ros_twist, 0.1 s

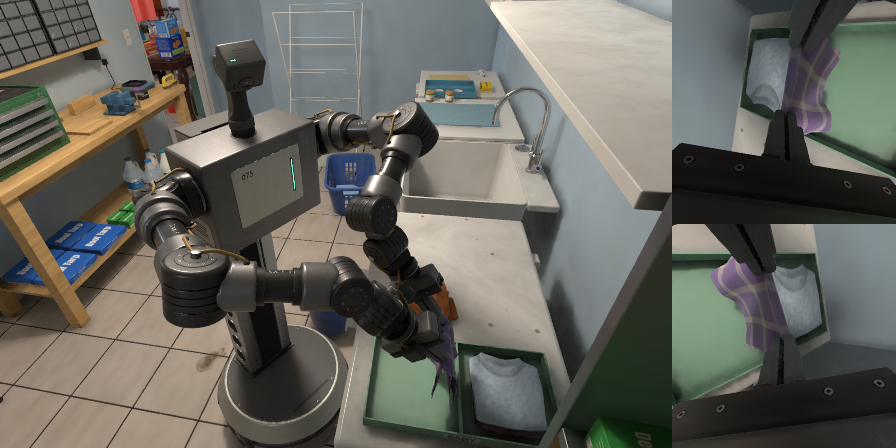R 690 -42 1028, 41 50 -77, 67 41 62, 3. L 641 34 1027, 62 14 -77, -67 -42 -62, 2. Base. Camera 902 -519 1713, -58 57 -58, 72 69 -4

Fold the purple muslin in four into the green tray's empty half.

right_twist: {linear: {x: 0.000, y: 0.000, z: 0.000}, angular: {x: 0.00, y: 0.00, z: 0.00}}
right_gripper: {position: 0.004}
left_twist: {linear: {x: 0.000, y: 0.000, z: 0.000}, angular: {x: 0.00, y: 0.00, z: 0.00}}
left_gripper: {position: 0.000}
cmd_vel: {linear: {x: 0.000, y: 0.000}, angular: {z: 0.00}}
